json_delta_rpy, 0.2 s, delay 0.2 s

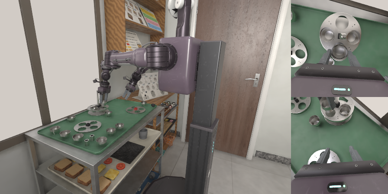R 595 -125 108, 26 46 -85, 87 -49 0, 64. L 658 59 109, 17 5 -98, 27 -96 0, 55. Base. Camera -272 801 464, 55 -79 -27, -82 -58 1

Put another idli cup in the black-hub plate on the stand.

{"right": {"position": {"x": -0.6, "y": -1.8, "z": -0.1}}, "left": {"position": {"x": 0.2, "y": -0.4, "z": -0.3}, "rotation": {"roll": 0.1, "pitch": 0.1, "yaw": 0.2}, "grip": 0.44}}
